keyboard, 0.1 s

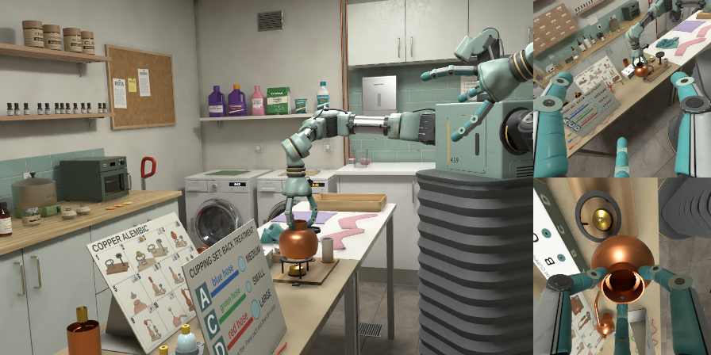R 84 356 1637, 0 100 -1, 48 0 -88, 51, tips 0 -32 145, 30 17 146, -30 18 146. L 400 0 1164, -66 40 64, 65 -14 75, 142, tips 0 82 147, 71 -41 147, -71 -41 147. Base. Camera 569, -1 13 99, 100 4 0

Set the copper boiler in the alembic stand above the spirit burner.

R> a1 f4 w21 e2 x15
